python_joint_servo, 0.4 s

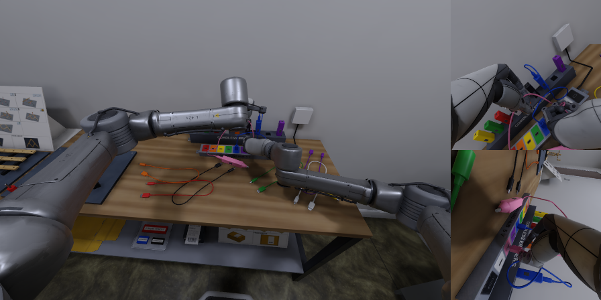R joints 50 48 -71 107 -3 -32 5, 717 -74 71, 87 -5 -48, 8 100 4, 7, tips 16 34 134, 17 67 136, 7 47 81, -11 44 71. L joints 76 33 -68 101 38 -76 71, 721 -38 180, 17 -4 -98, -95 26 -17, 0, tips 19 -46 122, 20 -56 124, 7 -48 68, -11 -47 60. Torso joints 653. Base. Head 4 42. Camera 140 5 558, 74 6 -68, 7 -100 0
right.servo_j([0.878, 0.831, -1.240, 1.860, -0.053, -0.567, 0.085])
right.gripper.move(0.007)
right.move_thumb(0.016, 0.034, 0.134)
right.move_index(0.017, 0.067, 0.136)
right.move_middle(0.007, 0.047, 0.081)
right.move_ring(-0.011, 0.044, 0.071)
left.servo_j([1.330, 0.569, -1.180, 1.771, 0.665, -1.327, 1.242])
left.gripper.move(0.000)
left.move_thumb(0.019, -0.046, 0.122)
left.move_index(0.020, -0.056, 0.124)
left.move_middle(0.007, -0.048, 0.068)
left.move_ring(-0.011, -0.047, 0.060)
torso.move(0.653)
base.move(0.000, 0.000, 0.000)
head.move(0.074, 0.737)

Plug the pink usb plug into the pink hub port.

right.servo_j([0.866, 0.839, -1.238, 1.886, -0.064, -0.582, 0.087])
right.move_thumb(0.016, 0.033, 0.134)
right.move_index(0.016, 0.067, 0.136)
right.move_middle(0.007, 0.046, 0.081)
left.move_thumb(0.021, -0.062, 0.115)
left.move_index(0.023, -0.039, 0.114)
left.move_middle(0.007, -0.048, 0.069)
head.move(0.073, 0.737)
